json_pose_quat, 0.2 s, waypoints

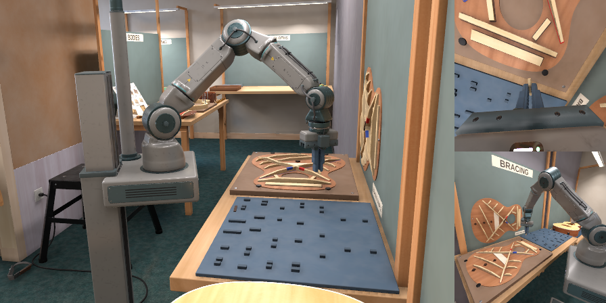R 555 -146 103, 0 1 -100, 99 13 0, 6. Base. Camera 134 -1399 482, 10 97 -24, 99 -11 -3
{"arm": {"position": [0.555, -0.146, 0.103], "rotation": [0.003, -0.658, -0.753, -0.001], "gripper": 0.006}, "base": [0.000, 0.000, 0.000]}

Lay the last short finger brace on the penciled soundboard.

{"arm": {"position": [0.584, -0.099, 0.102], "rotation": [0.003, -0.639, -0.770, -0.001], "gripper": 0.000}}
